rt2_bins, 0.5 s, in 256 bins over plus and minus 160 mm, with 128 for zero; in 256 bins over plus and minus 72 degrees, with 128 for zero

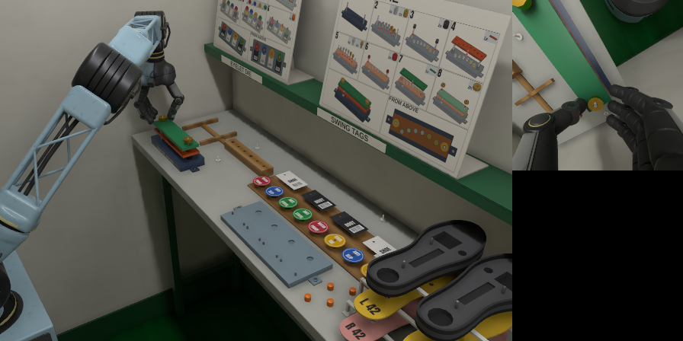R 702 398 102, 1 0 -100, -78 62 -1, 36, tips 0 -31 176, 30 28 178, 0 28 178, -30 28 178. Base. Camera 68 -1015 783, 50 70 -51, 81 -58 -1

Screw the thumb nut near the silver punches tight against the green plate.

0 127 127 127 128 129 207 195 128 128 128 128 128 128 128 128 128 128 128 128 128 128 128
